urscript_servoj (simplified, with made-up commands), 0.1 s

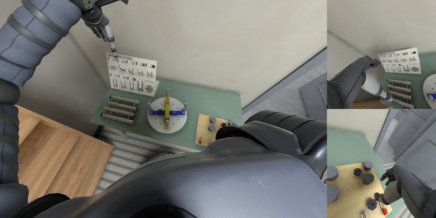R joints -46 0 41 108 2 -41 62, 118 -532 85, 17 2 -99, 12 -99 0, 26, tips 15 18 124, 15 75 125, 7 43 74, -10 40 66, -21 39 60. L joints 87 17 -67 91 52 -97 63, 603 24 540, 0 0 -100, -100 0 0, 96, tips 15 12 123, 21 -106 124, 4 -106 125, -13 -107 122, -28 -104 102. Torso joints 845. Base. Head -20 62. Camera 111 -22 819, 44 -16 -88, -34 -94 0
right: servoj([-0.7992, -0.0016, 0.7092, 1.8808, 0.0289, -0.7199, 1.0791])
right: rq_move(186)
right: set_thumb([0.015, 0.018, 0.124])
right: set_index([0.015, 0.075, 0.125])
right: set_middle([0.007, 0.043, 0.074])
right: set_ring([-0.010, 0.040, 0.066])
right: set_little([-0.021, 0.039, 0.060])
left: servoj([1.5176, 0.3043, -1.1669, 1.5803, 0.9047, -1.7014, 1.0923])
left: rq_move(0)
left: set_thumb([0.015, 0.012, 0.123])
left: set_index([0.021, -0.106, 0.124])
left: set_middle([0.004, -0.106, 0.125])
left: set_ring([-0.013, -0.107, 0.122])
left: set_little([-0.028, -0.104, 0.102])
set_torso([0.845])
set_base([0.000, 0.000, 0.0000])
set_head([-0.3476, 1.0820])

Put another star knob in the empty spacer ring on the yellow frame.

right: servoj([-0.8339, 0.0093, 0.6881, 1.8786, 0.0536, -0.6741, 1.0551])
right: rq_move(187)
right: set_index([0.015, 0.076, 0.125])
right: set_middle([0.007, 0.043, 0.075])
left: servoj([1.5178, 0.3043, -1.1668, 1.5820, 0.9047, -1.7025, 1.0934])
set_base([0.000, 0.000, 0.0001])
set_head([-0.3451, 1.0812])
